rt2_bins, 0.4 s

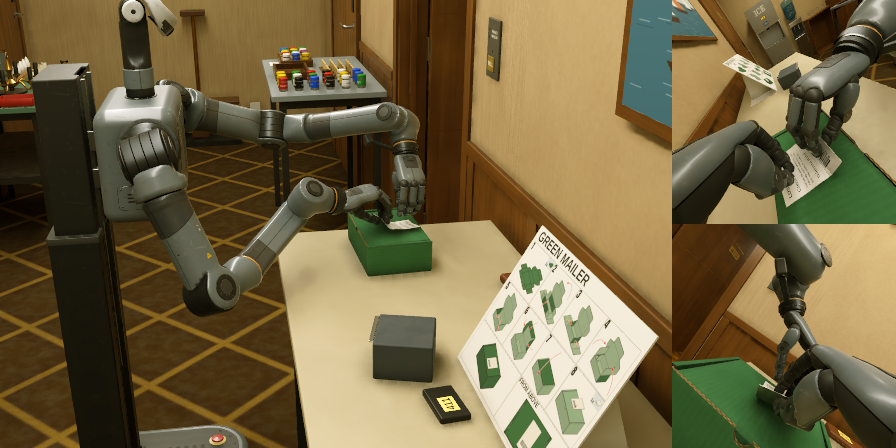R 582 37 908, 53 26 -81, 79 20 58, 3, tips 17 37 122, 24 56 124, 6 58 124, -13 53 121. L 645 60 915, -10 -2 -99, -13 99 -1, 0, tips 17 -43 123, 24 -54 124, 6 -51 125, -13 -51 121. Base. Camera 242 -1781 1605, 12 93 -36, 99 -14 -2

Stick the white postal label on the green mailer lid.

0 128 128 128 128 128 128 227 128 126 128 128 129 128 128 129 128 128 129 128 128 122 110 128 128 128 254 128 128 128 128 128 128 128 128 128 128 128 128 128 128 128
